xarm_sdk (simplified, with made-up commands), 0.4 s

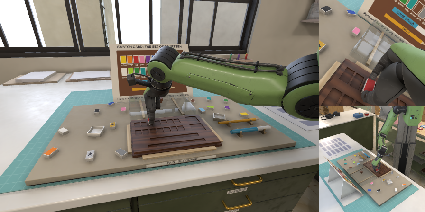R 460 -366 59, -2 7 -100, 66 -75 -6, 15, tips 16 25 124, 15 65 125, 6 45 62, -10 43 56. Camera 210 34 337, 43 -79 -44, -88 -48 1
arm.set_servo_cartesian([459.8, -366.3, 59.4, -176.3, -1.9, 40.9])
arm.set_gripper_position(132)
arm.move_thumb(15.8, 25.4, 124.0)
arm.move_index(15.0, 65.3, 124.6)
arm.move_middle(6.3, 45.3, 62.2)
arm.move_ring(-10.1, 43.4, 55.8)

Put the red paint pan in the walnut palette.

arm.set_servo_cartesian([462.8, -367.3, 52.8, -176.2, -2.0, 41.0])
arm.set_gripper_position(0)
arm.move_thumb(15.9, 37.4, 121.0)
arm.move_index(17.1, 54.6, 121.5)
